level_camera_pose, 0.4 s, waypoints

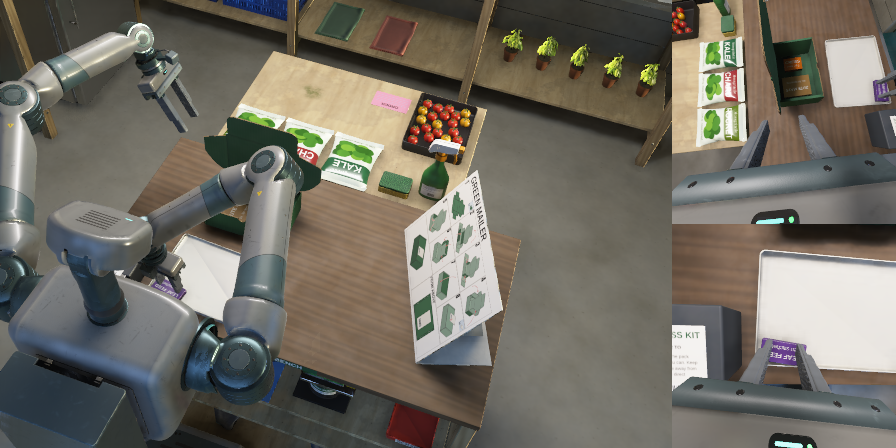R -327 1497 978, 8 98 16, 90 0 -44, 43. L -311 1283 1360, 42 90 -14, -30 -1 -95, 55. Base. Camera 1529, 5 78 62, 100 -7 0
R418874495508598516590500456043 L422821590542590486470499405055 B500500500

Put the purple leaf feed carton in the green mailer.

R424876494508598516590500456043
